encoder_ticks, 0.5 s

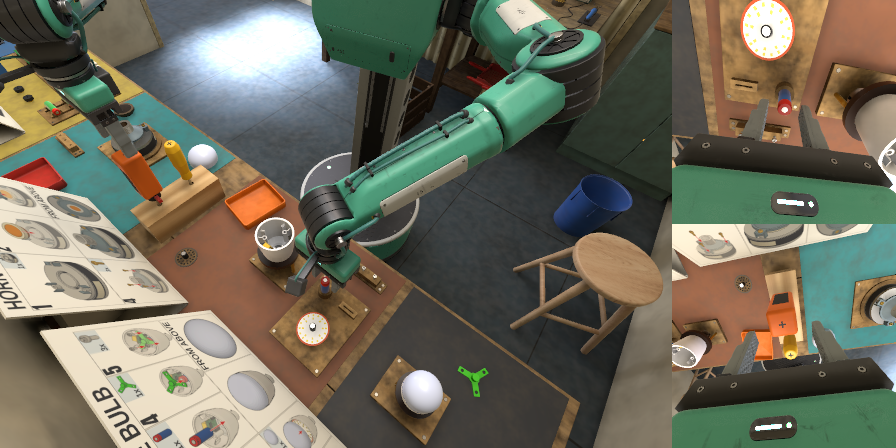R joints 99 34 -87 71 -85 99 -129, 717 -256 256, 0 1 -100, -25 -97 -1, 70. L joints 101 22 -121 71 110 -68 27, 719 166 76, 0 0 -100, -26 -97 0, 40. Torso joints 594. Base. Camera 958 278 657, -52 -21 -83, -43 90 3
3172,2439,1054,2851,1077,3178,581,70,3201,2299,667,2852,3297,1270,2357,40,594,0,0,2048

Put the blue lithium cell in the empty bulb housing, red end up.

3173,2439,1054,2852,1077,3178,581,70,3199,2299,666,2852,3297,1272,2358,5,594,0,0,2048
